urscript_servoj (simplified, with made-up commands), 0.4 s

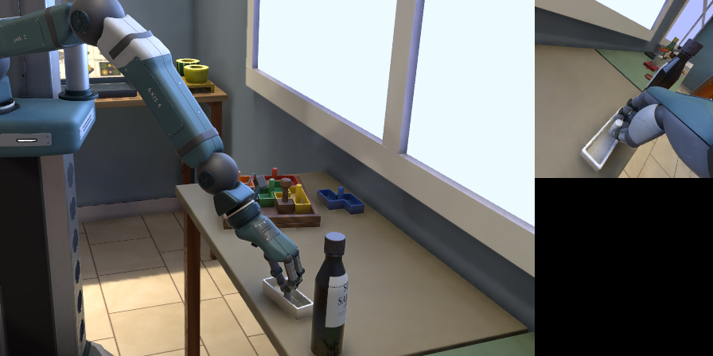R joints -57 65 75 0 25, 421 614 45, -16 22 -96, 79 61 1, 5, tips 16 35 124, 24 60 125, 7 51 124. Torso joints 633. Base. Camera 1472 465 647, -93 10 -35, 9 100 4
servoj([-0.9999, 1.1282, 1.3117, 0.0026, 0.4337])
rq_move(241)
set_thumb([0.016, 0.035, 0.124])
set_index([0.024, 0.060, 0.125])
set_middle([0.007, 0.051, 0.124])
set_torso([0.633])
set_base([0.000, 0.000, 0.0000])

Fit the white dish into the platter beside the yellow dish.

servoj([-0.9992, 1.0548, 1.3498, 0.0378, 0.4331])
rq_move(255)
set_thumb([0.016, 0.041, 0.123])
set_index([0.024, 0.056, 0.124])
set_middle([0.006, 0.047, 0.124])
set_base([0.000, 0.000, 0.0001])
